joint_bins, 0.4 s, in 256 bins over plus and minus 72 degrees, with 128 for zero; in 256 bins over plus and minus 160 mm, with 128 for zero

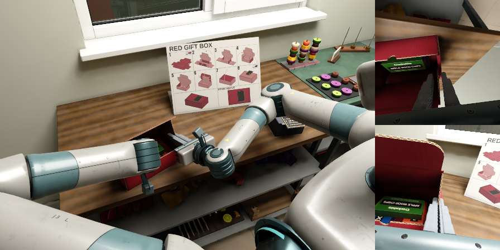R joints 72 13 -102 121 -2 -104 100, 626 40 93, 94 7 -33, 7 -100 -2, 2. L joints 108 48 -122 138 -142 78 109, 596 246 122, 70 6 -71, -11 99 -2, 20. Torso joints 615. Base. Camera 30 357 751, 63 -40 -67, -54 -84 0

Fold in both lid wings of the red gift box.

128 128 128 128 128 128 128 0 145 145 126 122 168 116 92 39 129 128 128 128
